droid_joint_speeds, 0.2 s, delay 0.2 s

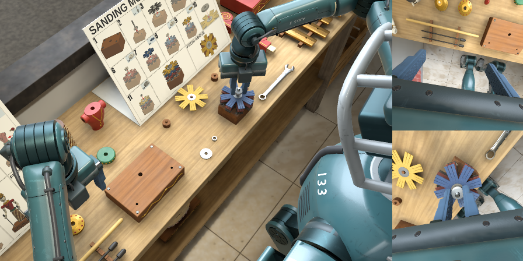R joints 102 46 -103 107 -83 84 -75, 443 -189 95, 0 0 -100, -70 -71 0, 20. L joints 111 60 -86 95 103 -111 38, 442 332 254, 0 0 -100, 0 -100 0, 110. Torso joints 254. Base. Camera 93 438 952, 34 -44 -83, -77 -63 2

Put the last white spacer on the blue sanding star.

[-0.05, 0.00, -0.02, 0.00, -0.05, -0.05, 0.01, 0.88, 0.00, 0.00, 0.00, 0.00, 0.00, 0.00, 0.00, 0.00, 0.000, 0.000, 0.000, 0.00]
